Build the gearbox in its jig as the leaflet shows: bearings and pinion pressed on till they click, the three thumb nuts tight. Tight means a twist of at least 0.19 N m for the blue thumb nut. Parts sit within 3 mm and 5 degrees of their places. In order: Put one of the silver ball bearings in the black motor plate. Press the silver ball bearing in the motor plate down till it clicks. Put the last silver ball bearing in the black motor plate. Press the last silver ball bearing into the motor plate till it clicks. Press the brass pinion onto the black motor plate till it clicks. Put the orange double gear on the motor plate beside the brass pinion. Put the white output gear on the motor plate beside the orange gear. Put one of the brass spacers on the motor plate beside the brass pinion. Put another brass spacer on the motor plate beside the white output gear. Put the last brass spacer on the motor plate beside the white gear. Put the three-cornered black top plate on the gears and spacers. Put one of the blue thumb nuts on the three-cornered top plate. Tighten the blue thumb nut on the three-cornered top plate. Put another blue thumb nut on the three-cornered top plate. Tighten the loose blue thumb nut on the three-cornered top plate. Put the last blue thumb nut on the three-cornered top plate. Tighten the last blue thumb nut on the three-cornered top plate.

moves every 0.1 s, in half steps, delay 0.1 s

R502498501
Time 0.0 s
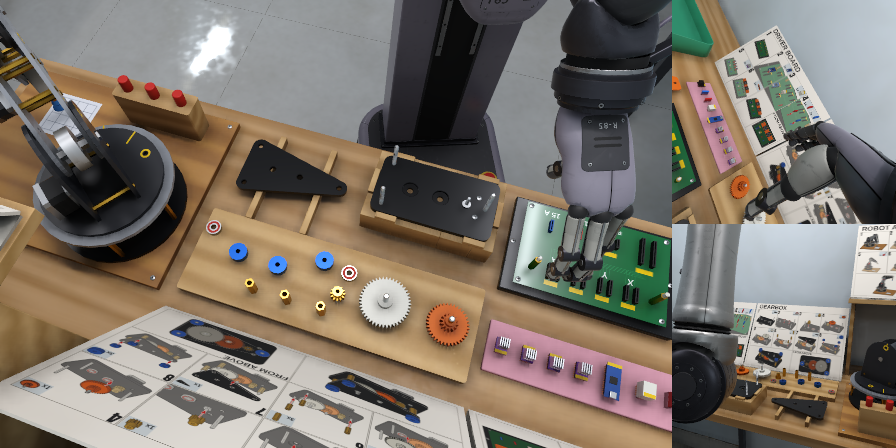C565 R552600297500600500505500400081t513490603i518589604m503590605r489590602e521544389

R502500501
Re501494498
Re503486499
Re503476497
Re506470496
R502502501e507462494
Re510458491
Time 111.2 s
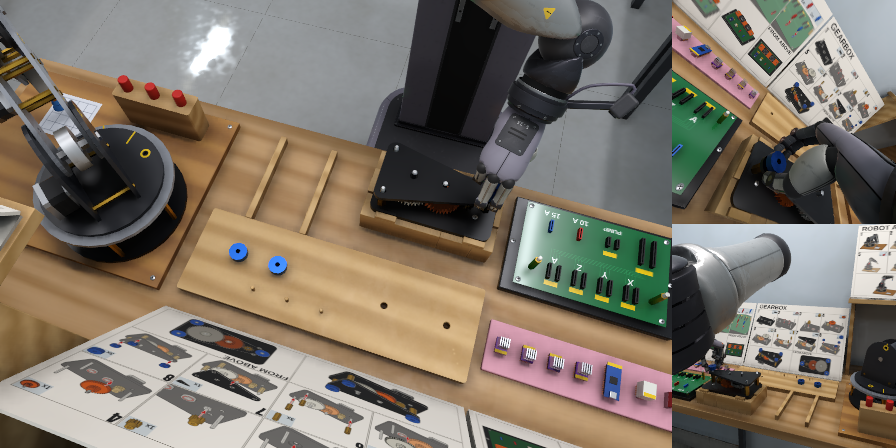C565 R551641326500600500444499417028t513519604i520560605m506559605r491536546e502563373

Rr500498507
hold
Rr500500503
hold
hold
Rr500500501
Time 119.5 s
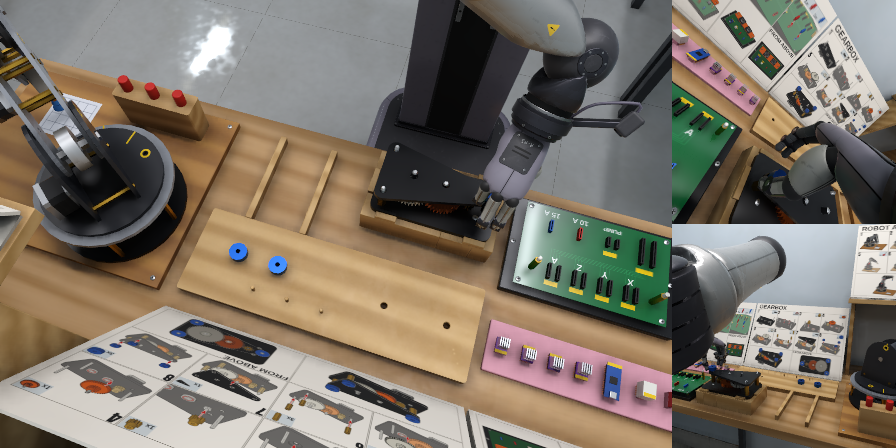C565 R551641320500600500444500417038t513512605i520562605m506563605r492534555e504564372

R468498484t499506499
R465500496t497507499
R467500512500500500500t495507499
R472500525t493505499
R484500534t493501500
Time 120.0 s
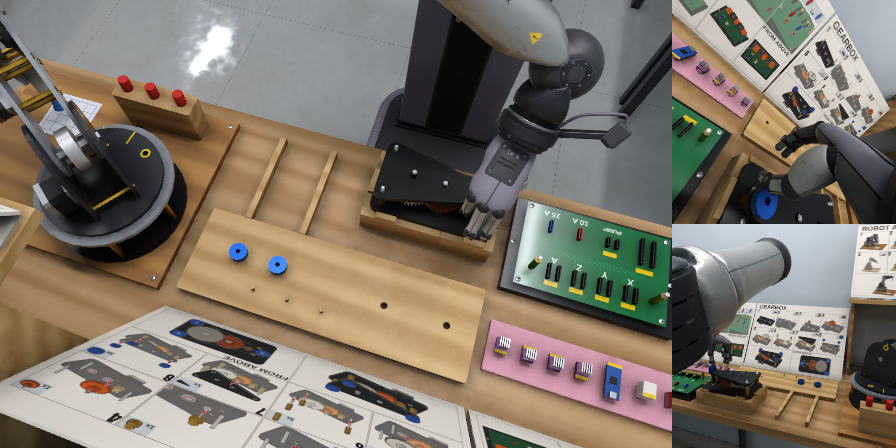C565 R546641318500600500444500417029t517520603i520562605m506563605r492534555e500564374

R495500537t493497501
R511500535t495494501
R523500529t497492501
R532500517t499491501
R538500507t502491501
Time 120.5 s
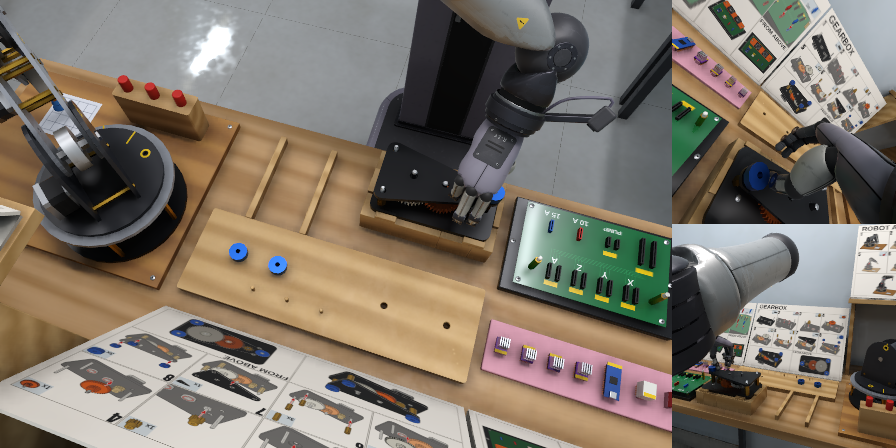C565 R545641323500600500444500417029t507521603i520562605m506563605r492534555e499563374

R537500494t504492501
R532498481t507494501e522514488
R520498472t509498501
R507500466t509502501
R491500468t508505501
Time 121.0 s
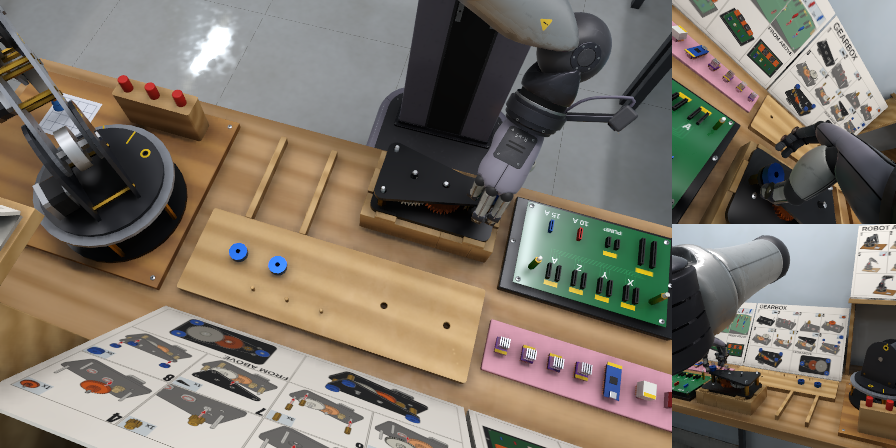C565 R551641321500600500444500417042t510508605i520562605m506563605r492534555e503564372

R480500474t505508500
R472500484t502510500
R468500498t499508499
R469498511t497507499
R473498523t495506499
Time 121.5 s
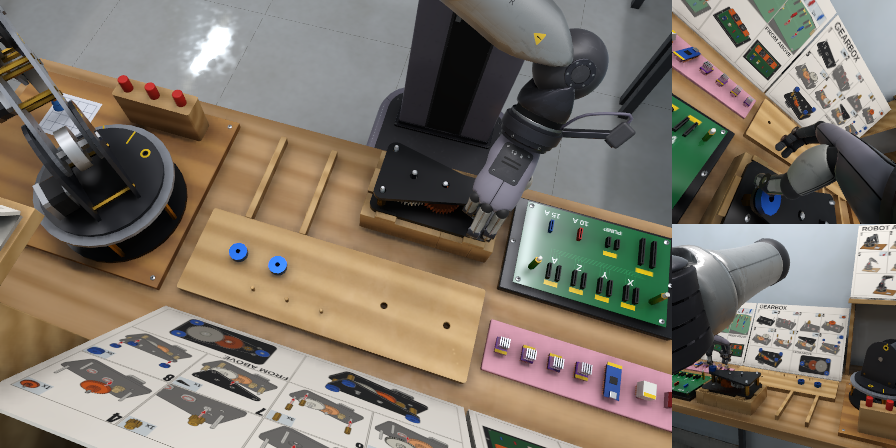C565 R547641317500600500444500417034t520516605i520562605m506563605r492534555e501564373

R484500532t493503500
R495500537t492499500
R510500534t492495501
R523500529t493491501
R533500520t496489501
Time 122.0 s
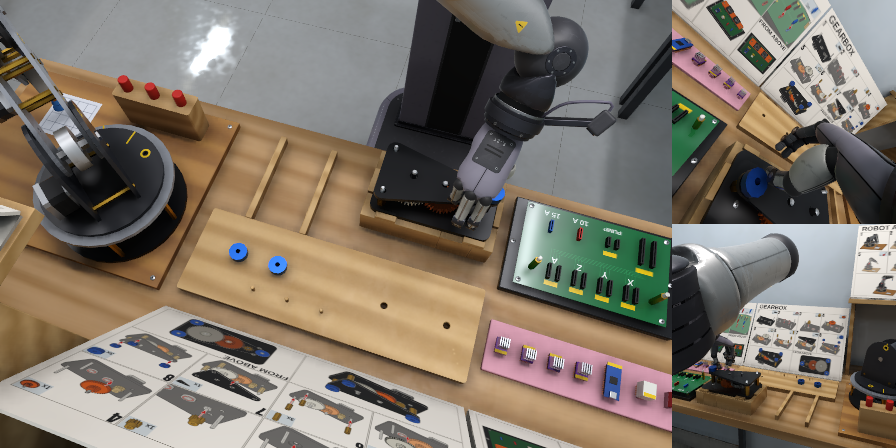C565 R544641322500600500444500417024t511526603i520562605m506563605r492534555e498562375

R541500511t499487501e522508490
R541500506t503486502
R539500505t506486502
R530500510t510487502
R518500514t512493501
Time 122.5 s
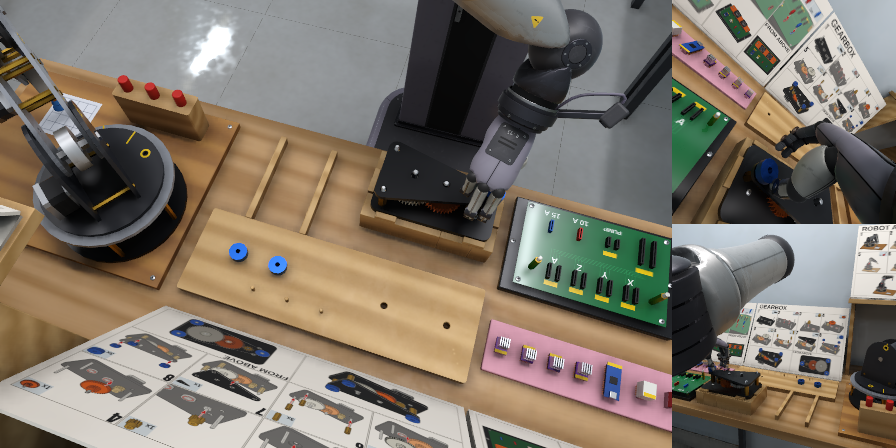C565 R550641324500600500444500417038t507512604i520562605m506563605r492534555e502563373

R503498514t505502500
R498498510t501506500
Rt499507500
hold
hold
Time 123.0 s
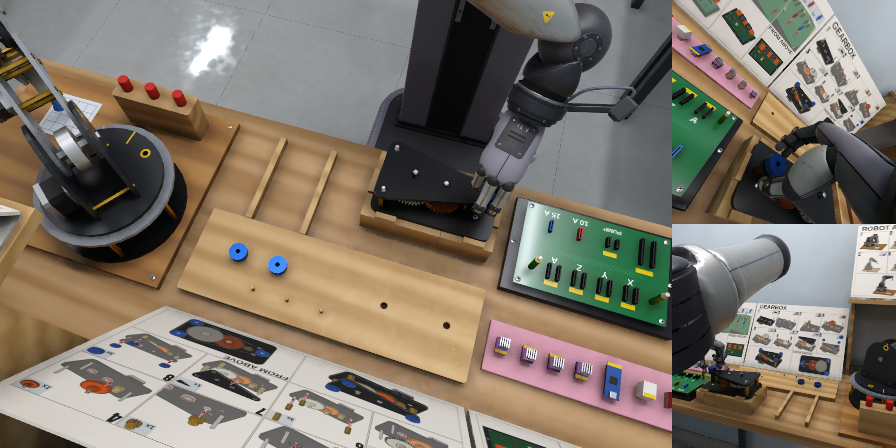C565 R551641326500600500444500417036t513514605i520562605m506563605r492534555e502563373

hold
hold
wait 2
R502500501500462500500
R502500501500424500500e447492523
R501498503500394500500
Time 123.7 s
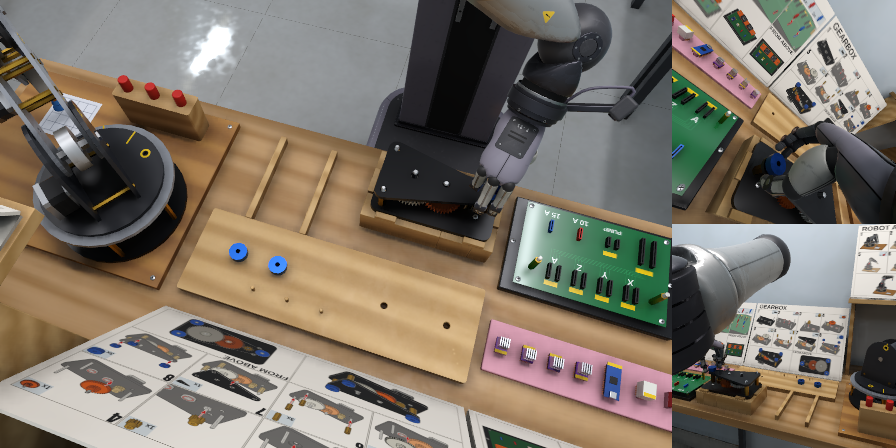C565 R551641326500600500452500412034t513516605i520562605m506563605r492534555e499562374

R500498504500382500500
R500498504500378500500
R500498504500378500500t500503500i500497500m500497500
R501498503498394499500t500508499r500500499
R502496501499412497500t499503500r501500500
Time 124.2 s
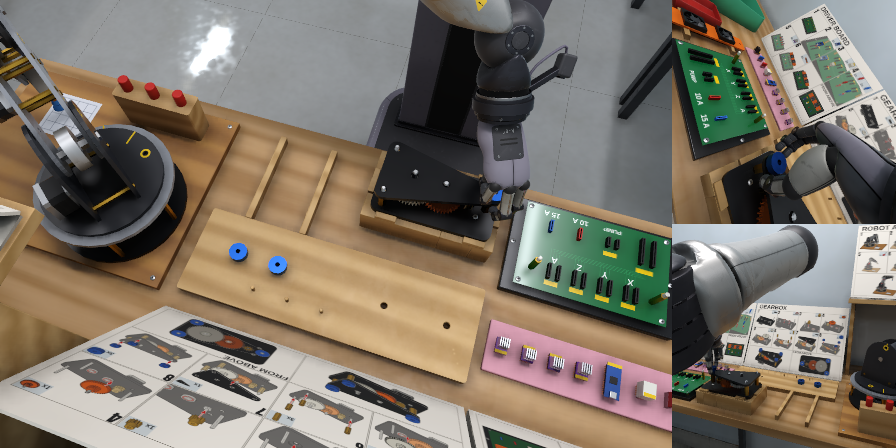C565 R551642327499600501529502404031t513517605i520561605m506561605r492534555e487559382

R502496501499426497500t500510498i499496500m500495499r500500499
R501496498499436497500t500498500i500500501m500499500r500500501
R502496496496456498500i500501500m500501500e514478502
Ri500501500
hold
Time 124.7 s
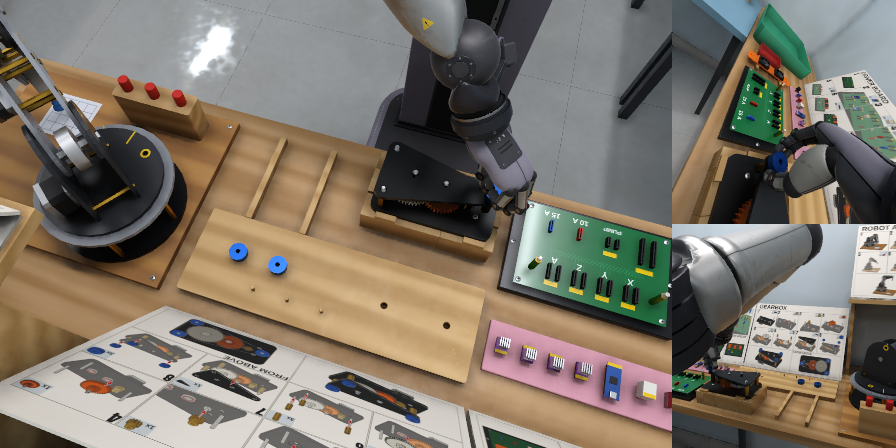C565 R551641327500600501568500426026t513520604i520559605m506559605r492534556e489554383

Rt500503500i500496500m500496500
Rt500508500i500492500m500492500
Rt500508498i500496499m500497499r500500499
Rt501519494i499492497m499493497r500500497
Rt503529488i498487495m499488494
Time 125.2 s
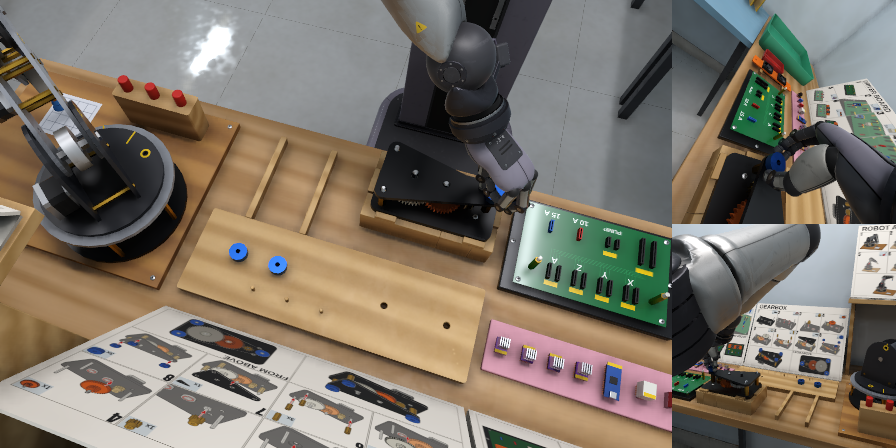C565 R551641326500600500570500428020t513523604i520556605m506556605r492534555e489554383

R502498501t503529488i498485495m499487495
R502498501500502500500t504529488i498484495m500487495r500500498
R502498501500518500500r500500498e509490499
R504498502502534501500t504529487r500500498
R504498502500548500500r500500498
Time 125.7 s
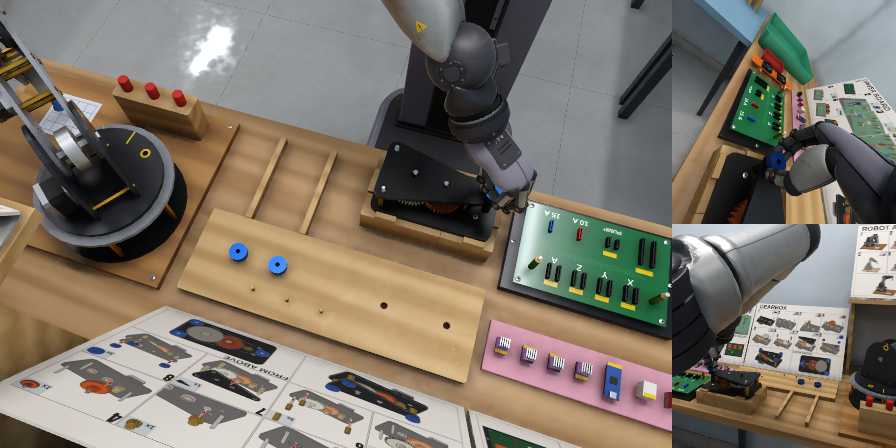C565 R551641326500600500566500425017t512525604i521555605m506554604r492534552e490553383

R504498502500560500500
R503498499498578499500r500500498
R503498499498586499500
R503498499498576499500t510528487m498485494r500501498
R503498499498558499500
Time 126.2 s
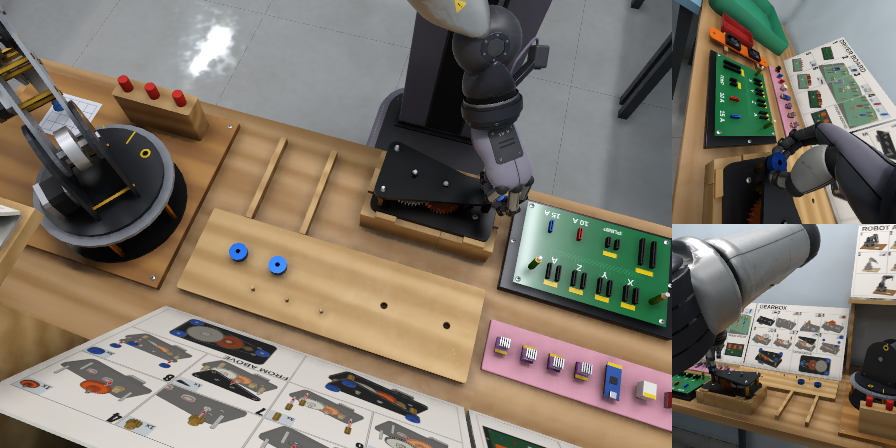C565 R551641327500600501527501404016t506526603i521553605m506556605r492534549e490557381

R502498501498546499500t514528487m498485493
R500498500499536502500
Rt515529487r500501499
hold
hold
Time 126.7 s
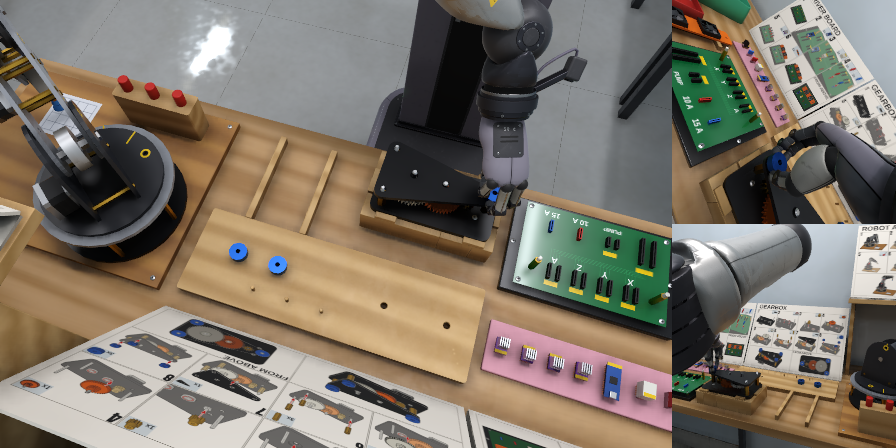C565 R551641326500600500500500400015t507526604i521553605m504555605r492535547e493558379

R502498501500502500500
Rt515529486i496486494m500486494
hold
R502498501500506500500
R503498499500520500500
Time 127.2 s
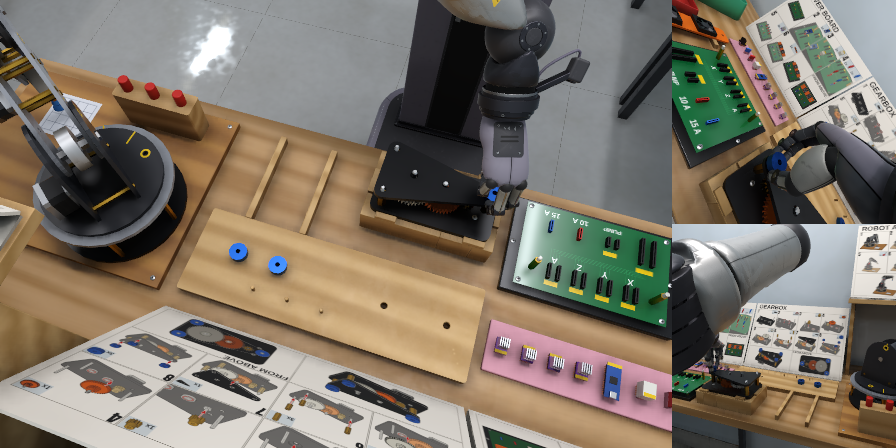C565 R551641326500600500499500400016t509526604i520554605m505555605r492536547e493558379

R503498499500534500500
R503498499500544500500
R503498499500542500500t515530485i498484494
R503498499500530500500
hold
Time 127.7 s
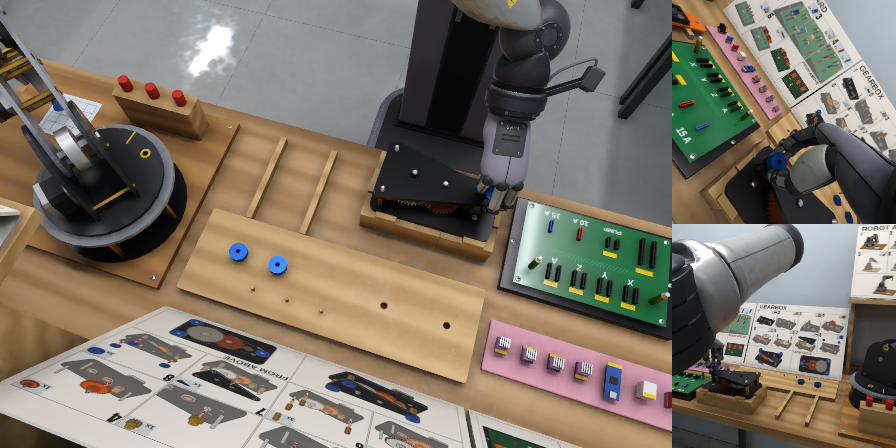C565 R551641326500600500478500402016t509526604i520554605m505555604r492536547e497558377

hold
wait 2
Rt511519493i498490497m500492497
Rt502503500i500498500m500498500
Rt500499500i500501500m500501500
Rt501498500i500503500m500502500
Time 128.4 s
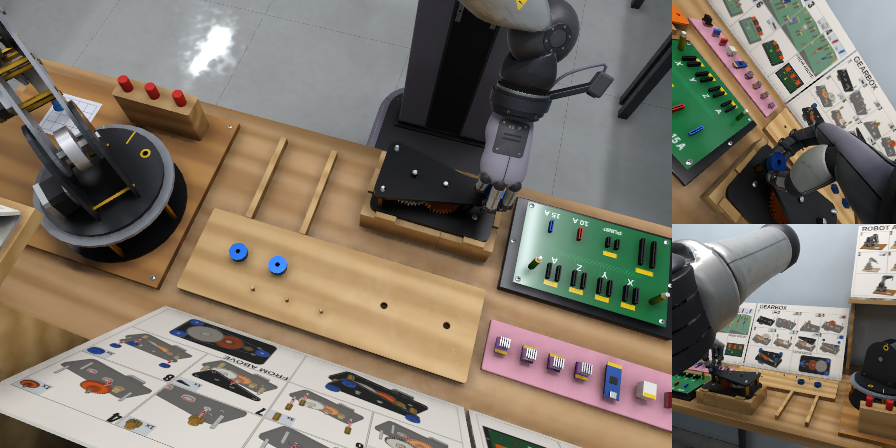C565 R551641326500600500474500404019t508523604i521554605m505556605r492536547e498558376

Rt502497500i500504500m500504500
Rt502493500i500507500m500506500r500499501
Rt503492500m500506500r500499504
Rt503495500i499504500m500503500r500499504
R501498503r500499505
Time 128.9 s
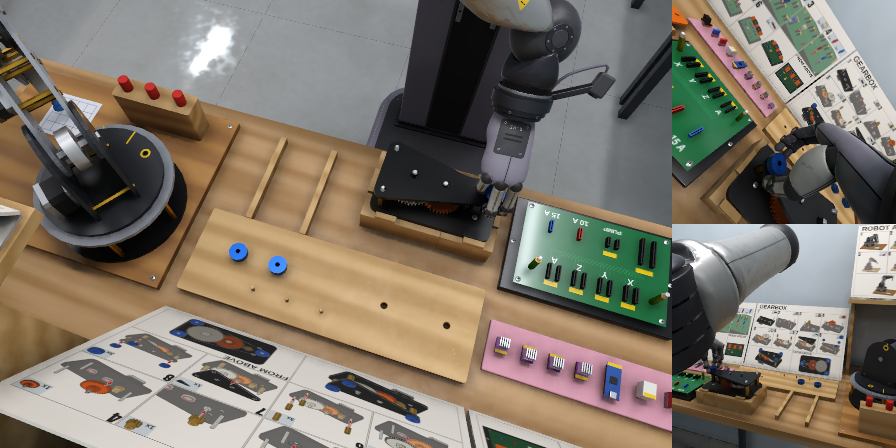C565 R551641326500600500473500404034t511515604i521562605m505563605r492535550e498558376

Rt501500500r500499505
R499492502
R498480499e491494507
R486464496t501502500e481486514
R464448492500498500500t501509499i500496500m500496499r500500499e465476527
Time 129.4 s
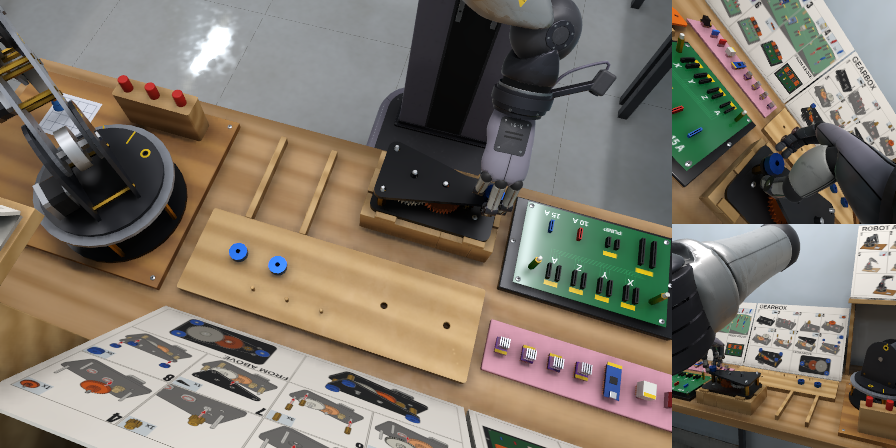C565 R550639326500600500473500404034t512516604i520562605m505562605r492534555e497557377

R439442485500496500500t501502500i500499500m500499500r500500501e446472541
R407446479500494500500t501510498i500495499m500495499r500500499e430476553
R382458472500494500500t500497501i500501500m500501501r500500501e418488561
R366472468500492500500
R358484467500492500500
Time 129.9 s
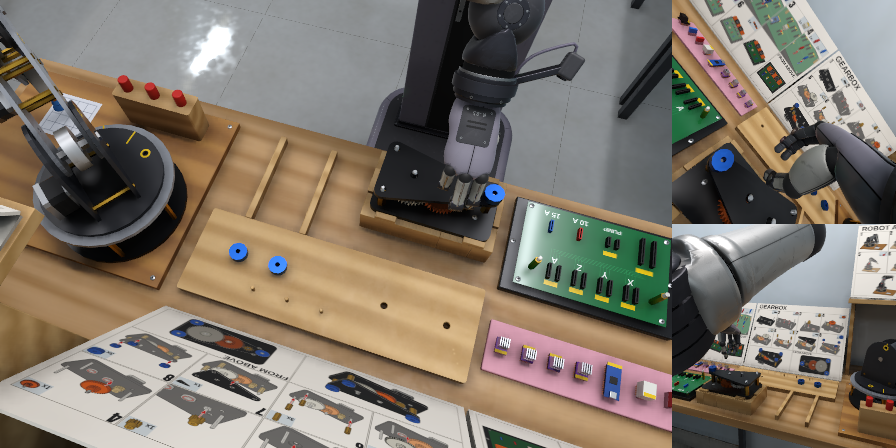C565 R533630322500600500477501403028t513520604i520560605m505560605r492534555e484554387

R356490466499492502500
R356496466499492502500
R354502465499492502500e445526549
R356510466500492500500e451534540
R359524465498492499500
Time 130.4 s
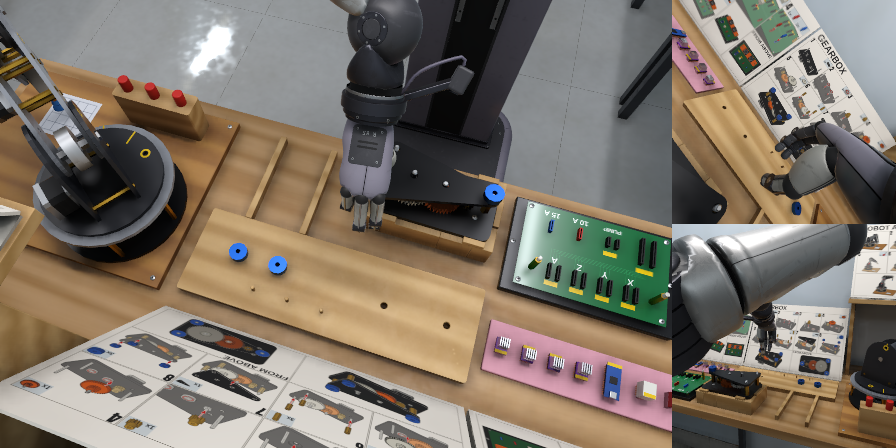C565 R504629314500600501482501402031t513518605i520561605m505561605r492534556e471557397

R366544468498492499500
R382568472499492502500
R403588477499492502500
R431598484499492502500
R456594491e501554483
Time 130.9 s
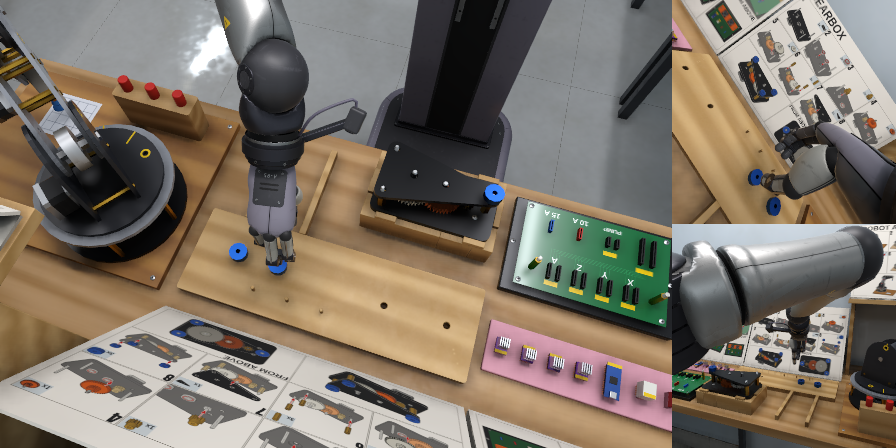C565 R482643309501600501488501401031t513518605i520561605m505561605r492534556e467567398

R478576495e502546486
R490556498499498502500
R497532501
hold
hold
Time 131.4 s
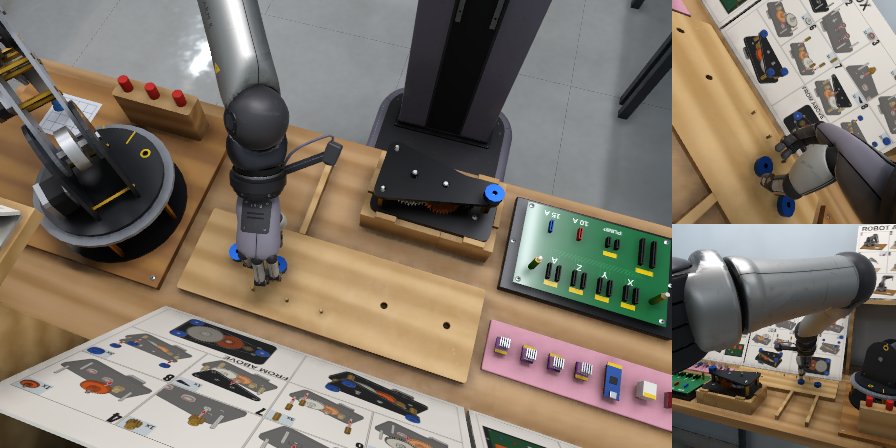C565 R478654308500600500490500401031t513518605i520561605m505561605r492534556e468573395

hold
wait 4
R503508499
R503516499
R504524500
R502526501
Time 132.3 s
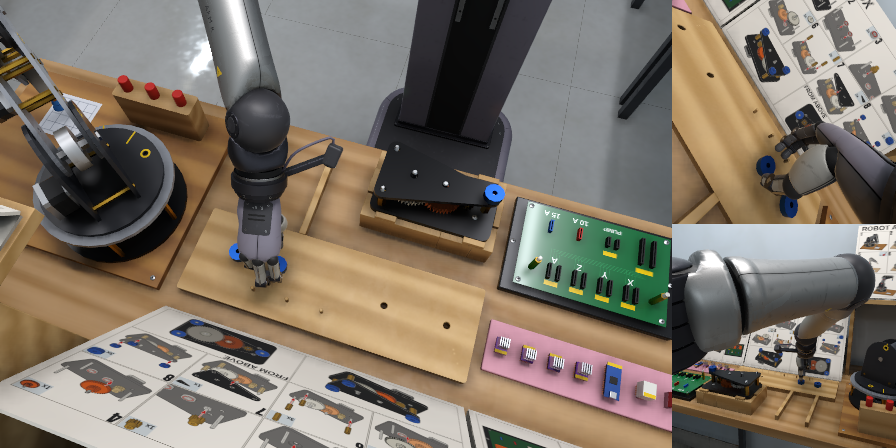C565 R479656308500600500490500401031t513518605i520561605m505561605r492534556e468574394

R502522501
R502516501
R502510501
hold
hold
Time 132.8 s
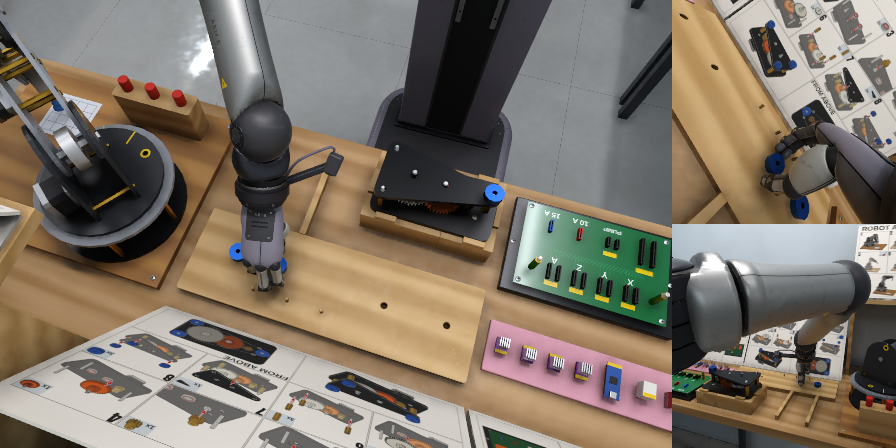C565 R479660308500600500490500401031t513518605i520561605m505561605r492534556e469576393

Rt500505500i500497500m500495500
Rt500506500i500496500
Rt500506500i500496500m500494500
Rt500505500i500496500m500495500
Rt500500499i500496500m500499499
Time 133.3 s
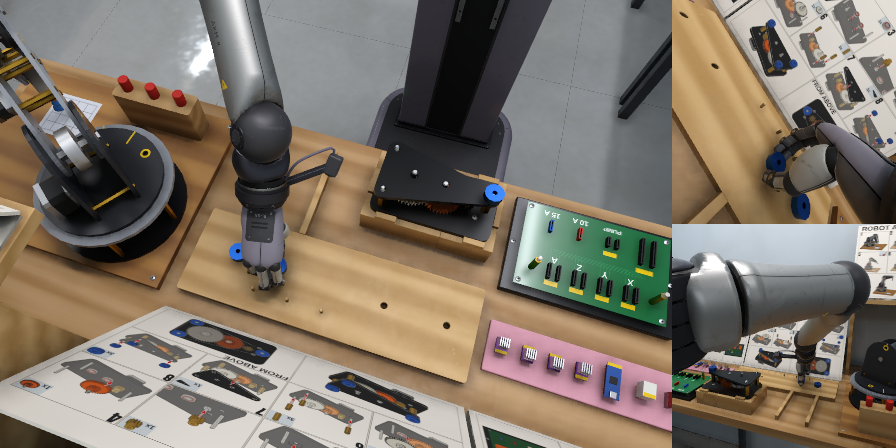C565 R479660308500600500490500401022t513523605i520557605m505556606r492534556e469576393

Rt500504499i500499500m500498499
Rt500508497i500499499m500496498r500500498
Rt500507498i500500499m500497499
R502496501i500499500m500496499r500500497
R504484502t500505499
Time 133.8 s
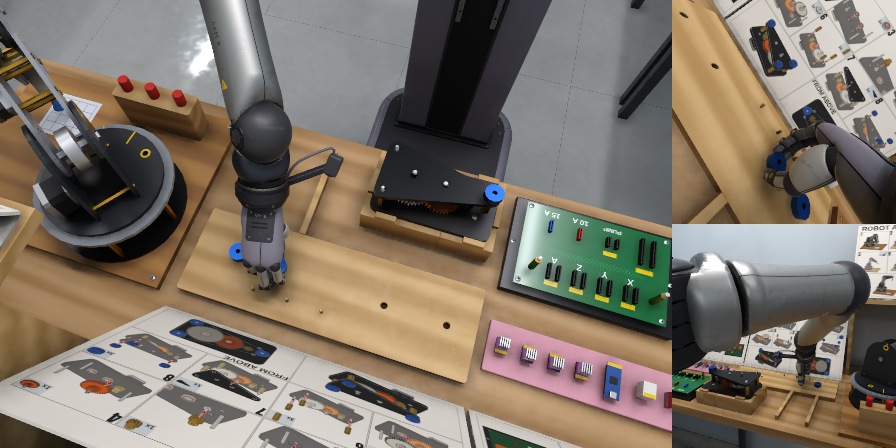C565 R479660308500600500490500401020t513524604i520556605m505556605r492534554e469576393

R504466502500498500500i499498500r500500498
R508442506500492500500r500500498
R517422511500484500500
R535406521500476500500e479460541
R558400533500472500500r500501499
